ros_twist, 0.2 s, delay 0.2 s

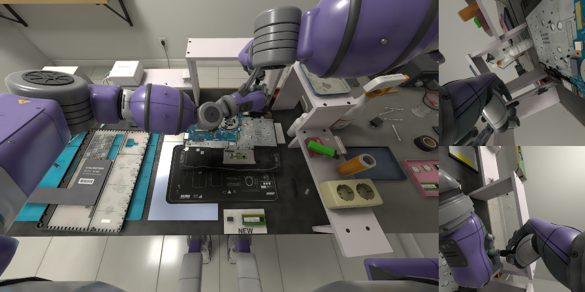R 557 -119 203, 31 -49 -81, 85 52 0, 6, tips 13 37 124, 23 56 125, 5 59 124, -10 43 56. L 566 -125 145, 95 -29 -15, 29 96 -5, 8, tips 18 -31 107, 18 -64 108, 6 -43 74, -10 -40 66. Base. Head 0 63. Camera 164 0 500, 46 0 -89, 0 -100 0

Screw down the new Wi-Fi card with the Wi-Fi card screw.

right_twist: {linear: {x: 0.003, y: 0.004, z: 0.000}, angular: {x: -0.01, y: 0.00, z: -1.76}}
right_gripper: {position: 0.000}
right_thumb: {thumb_x: 0.000, thumb_y: 0.000, thumb_z: 0.000}
right_index: {index_x: 0.000, index_y: 0.000, index_z: 0.000}
right_middle: {middle_x: 0.000, middle_y: 0.000, middle_z: 0.000}
right_ring: {ring_x: 0.000, ring_y: 0.000, ring_z: 0.000}
left_twist: {linear: {x: 0.000, y: 0.000, z: 0.000}, angular: {x: 0.00, y: 0.00, z: 0.00}}
left_gripper: {position: 0.008}
left_thumb: {thumb_x: 0.000, thumb_y: 0.000, thumb_z: 0.000}
left_index: {index_x: 0.000, index_y: 0.000, index_z: 0.000}
left_middle: {middle_x: 0.000, middle_y: 0.000, middle_z: 0.000}
left_ring: {ring_x: 0.000, ring_y: 0.000, ring_z: 0.000}
cmd_vel: {linear: {x: 0.000, y: 0.000}, angular: {z: 0.00}}
head: {pan: 0.00, tilt: 0.00}
